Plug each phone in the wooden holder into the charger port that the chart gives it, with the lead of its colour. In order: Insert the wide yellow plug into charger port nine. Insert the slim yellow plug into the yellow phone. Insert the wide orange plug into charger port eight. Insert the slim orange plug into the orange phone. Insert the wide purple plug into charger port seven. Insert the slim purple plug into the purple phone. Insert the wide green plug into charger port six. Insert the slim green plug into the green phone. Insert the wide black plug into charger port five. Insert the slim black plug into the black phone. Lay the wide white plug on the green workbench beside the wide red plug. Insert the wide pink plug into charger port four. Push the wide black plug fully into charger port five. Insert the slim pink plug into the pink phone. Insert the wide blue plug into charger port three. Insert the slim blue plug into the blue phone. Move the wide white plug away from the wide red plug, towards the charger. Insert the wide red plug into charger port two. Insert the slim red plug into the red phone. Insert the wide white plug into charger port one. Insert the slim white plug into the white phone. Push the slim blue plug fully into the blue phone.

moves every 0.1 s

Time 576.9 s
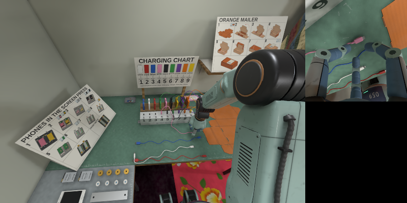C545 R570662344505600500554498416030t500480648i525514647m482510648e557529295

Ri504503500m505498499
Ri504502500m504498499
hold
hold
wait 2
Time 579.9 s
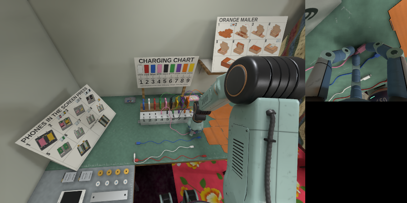C545 R569670347505600500547497412020t500488647i525515646m489506647e558534301

R503502500t500505500i497498501m505497500
R503502500t500505500i497498501m501500500
R503501500t500505500i497498501
Rt500500499i497498501
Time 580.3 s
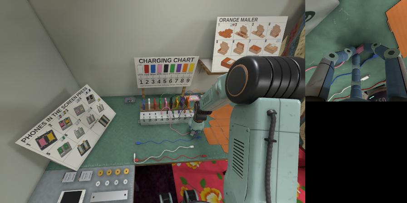C545 R570670347505600500547497412015t500491648i522513646m489506648e558534301

R503501500t500500499i496498500
R503499499i496497500
R502496500i496497500
R500493500i496497500m500500499
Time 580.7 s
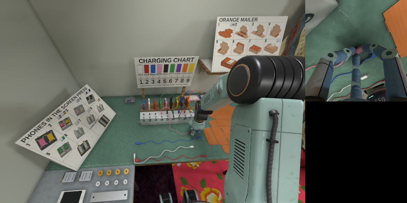C545 R571669346505600500547498412014t500490647i520512647m490506647e559534300

R500489500t500504498i496498498m505497497
R500487499t500508496i491495495m510494494
R500486500t500512494i486492493m515491492
R500491500i485491492m515491491
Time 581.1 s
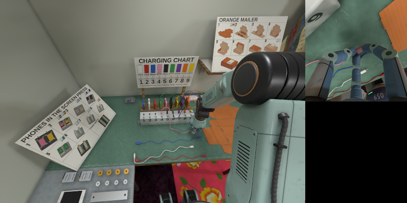C545 R571664346505600500547498412011t500492646i520512647m492505646e558531297

Rm514492492
hold
hold
R499509500
R498517500
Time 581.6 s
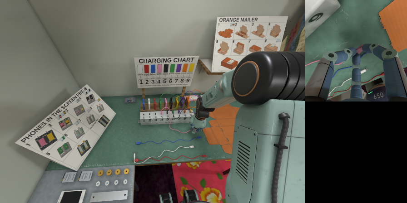C545 R571664346505600500547498412011t500492646i520512647m492505646e558531297

R498517500
R499511501
R499505500
hold
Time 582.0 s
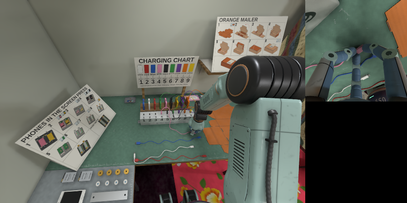C545 R570670347505600500547497412011t500492646i520512647m492505646e558534301

R500501500
hold
Rt500496500i504502500m497502500
Ri503502499
Rm497502500
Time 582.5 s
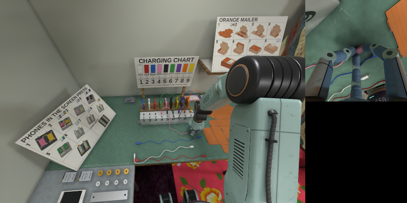C545 R570670346505600500547498412014t500489646i521512646m491506646e558534301

Rt500496500i503502500m497502500
Rt500495500i505503501m497502500
Ri505503500m496502500
Ri505503500
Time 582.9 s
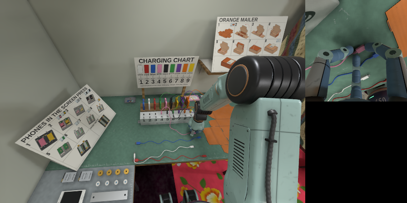C545 R570670346505600500547498412022t500485646i525514647m488508646e558534301

Rm498501501
Rt500499500i502501500
hold
hold
R500496499
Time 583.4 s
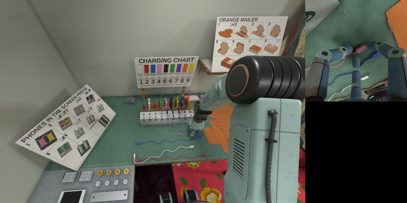C545 R570670346505600500547498412029t500483646i529517646m485509647e558534301

R499492498
R498486497
R498481497
R498482497
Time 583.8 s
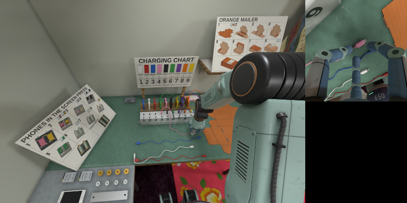C545 R570665346505600500547498412029t500483646i529517646m485509647e557530296

R499487497
R499493498
hold
R500500500
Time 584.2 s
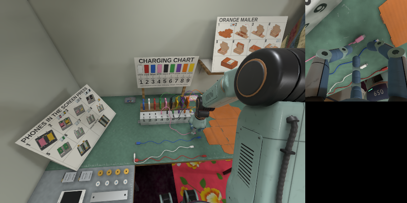C545 R569660345505600500547498412029t500483646i529517646m485509647e557528294

hold
Rt500502500m501499500
hold
hold
Rm501499500
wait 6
R498511502500496499500
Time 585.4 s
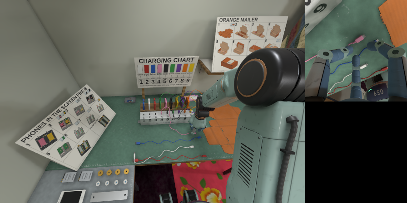C545 R569660345505600500547498412026t500485646i529517646m487508647e557528294

R496521503500493498500
R496520503500494499500
R498515501500497499500
R500511500
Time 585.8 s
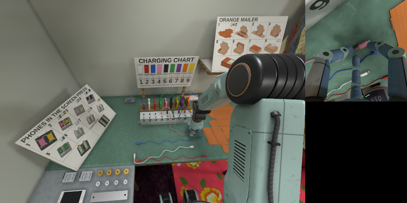C545 R568668346507600500554496416026t500485646i529517646m487508647e557533299

R500507500
R501504500
R502502500
R502502500i501501501
